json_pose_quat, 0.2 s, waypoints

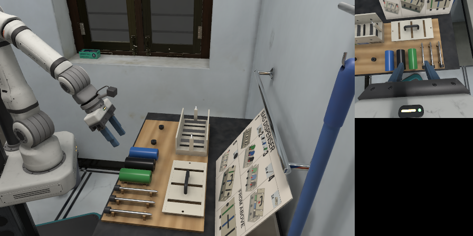R 358 -231 1040, 45 -21 -87, -40 -92 1, 55. Base. Camera 337 -987 1551, 24 82 -51, 96 -28 0
{"arm": {"position": [0.358, -0.231, 1.040], "rotation": [0.056, 0.946, -0.198, 0.249], "gripper": 0.055}, "base": [0.000, 0.000, 0.000]}

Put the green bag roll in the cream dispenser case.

{"arm": {"position": [0.357, -0.231, 1.003], "rotation": [0.058, 0.947, -0.197, 0.249]}, "base": [-0.001, 0.000, 0.000]}
